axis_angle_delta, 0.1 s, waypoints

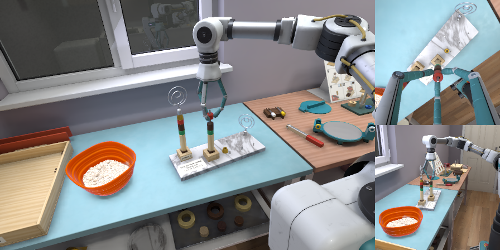R 608 -9 224, 0 0 -100, -95 -30 0, 24, tips 0 -17 199, 16 9 200, -17 10 200. Base. Camera -54 246 637, 82 -20 -53, -29 -95 -8

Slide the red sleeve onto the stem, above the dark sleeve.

position: -0.1 0.0 5.1; rotation: -0.75 0.66 -0.01 0.3; gripper: 2.8; thumb: 0.0 -0.3 0.0; index: 0.2 0.1 0.0; middle: -0.2 0.1 0.0
base: 0.0 0.1 0.0
